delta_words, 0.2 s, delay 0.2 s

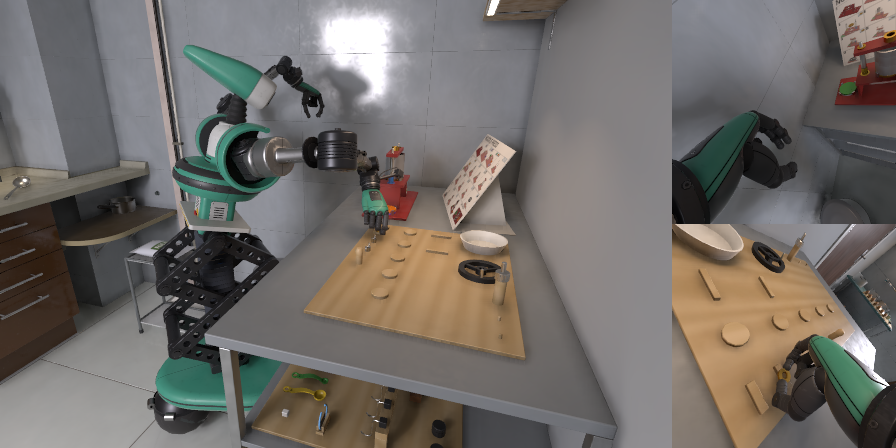R 135 438 1096, 0 100 0, 19 0 -98, 7, tips 18 31 106, 18 62 108, 7 45 64, -10 41 58, -21 41 52. L -95 118 1650, 5 100 3, -89 6 -45, 28, tips 16 -25 124, 24 -68 126, 6 -68 125, -10 -40 66, -22 -39 59. Base. Camera 447, 0 35 94, 100 0 0

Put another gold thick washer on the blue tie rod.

R right 2 up 36 away 4 ccw 1 close 7t500502499i501495498m500500500r500500500l501499500 L right 0 close 1t500500500i500500500m500500500r500500500l500500500 B500500500
